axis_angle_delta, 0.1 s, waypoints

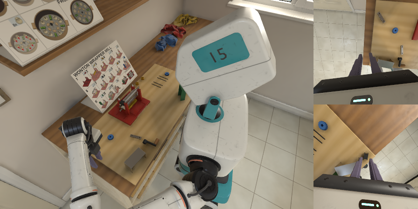R 165 -575 952, 0 0 -100, -91 -42 0, 26. L 459 243 1050, 0 1 -100, 0 -100 -1, 26. Base. Camera 125 437 1773, 21 -61 -77, -95 -33 0

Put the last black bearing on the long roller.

right position: 0.0 0.0 -2.6; rotation: -0.97 -0.16 0.16 0.3
left position: 0.0 0.0 0.1; rotation: -0.71 -0.27 -0.65 0.7
base: 0.0 0.0 0.0
